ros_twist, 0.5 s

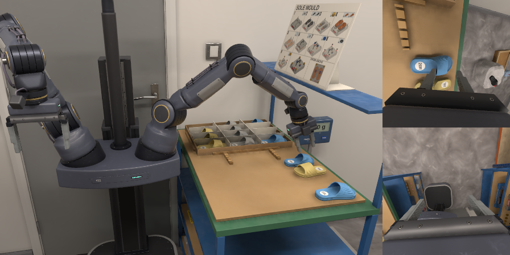R 412 -170 306, 0 0 -100, 0 -100 0, 110. L 125 770 93, -1 33 -94, 3 94 33, 51. Base. Camera 1205 80 642, -92 17 -36, 18 98 0

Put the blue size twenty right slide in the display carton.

right_twist: {linear: {x: 0.000, y: 0.000, z: 0.000}, angular: {x: 0.00, y: 0.00, z: 0.00}}
right_gripper: {position: 0.110}
left_twist: {linear: {x: 0.002, y: 0.006, z: -0.077}, angular: {x: -0.53, y: 0.00, z: 0.00}}
left_gripper: {position: 0.051}
cmd_vel: {linear: {x: 0.000, y: 0.000}, angular: {z: 0.000}}
